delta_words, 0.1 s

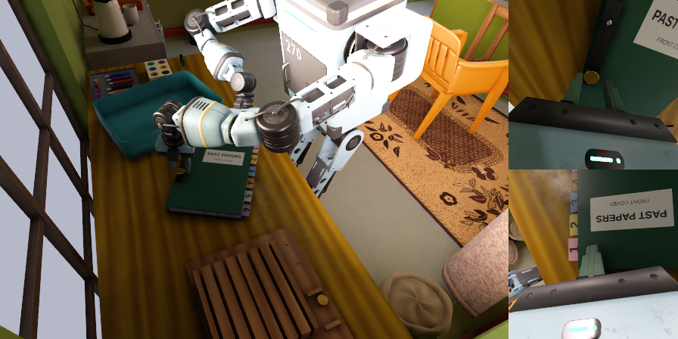R -16 757 850, 4 82 -58, -100 1 -5, 0. L -219 732 688, -1 100 2, 100 1 -5, 37. Base. Camera 813, 2 73 68, 100 -2 0

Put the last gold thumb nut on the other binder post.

R left 1 down 2 tipaway 0 L right 19 up 12 near 19 ccw 2
